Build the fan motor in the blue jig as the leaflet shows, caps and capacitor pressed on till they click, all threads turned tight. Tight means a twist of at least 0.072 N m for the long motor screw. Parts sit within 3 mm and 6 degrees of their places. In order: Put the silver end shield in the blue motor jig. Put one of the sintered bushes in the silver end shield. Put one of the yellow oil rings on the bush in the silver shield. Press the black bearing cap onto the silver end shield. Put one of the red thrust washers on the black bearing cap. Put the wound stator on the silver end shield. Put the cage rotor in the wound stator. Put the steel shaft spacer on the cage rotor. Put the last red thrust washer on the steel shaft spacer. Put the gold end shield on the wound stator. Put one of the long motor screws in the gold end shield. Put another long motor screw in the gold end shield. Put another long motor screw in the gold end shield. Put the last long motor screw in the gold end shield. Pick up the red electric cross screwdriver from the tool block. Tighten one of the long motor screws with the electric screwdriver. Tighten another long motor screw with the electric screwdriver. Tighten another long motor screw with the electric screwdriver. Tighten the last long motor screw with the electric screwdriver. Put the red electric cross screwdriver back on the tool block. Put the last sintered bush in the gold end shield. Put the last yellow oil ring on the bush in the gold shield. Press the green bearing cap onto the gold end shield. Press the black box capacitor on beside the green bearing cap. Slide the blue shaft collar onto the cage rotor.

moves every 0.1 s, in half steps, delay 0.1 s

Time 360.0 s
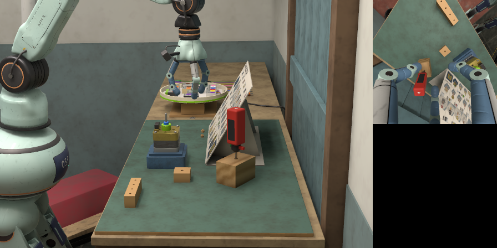C517 R503595648500600500476500597062t500461646i534520647m466519646e424509675

hold
hold
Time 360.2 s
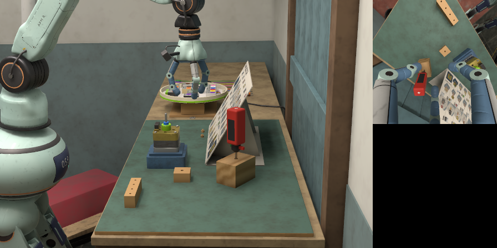C517 R503595648500600500476500597062t500461646i534520647m466519646e424509675

done
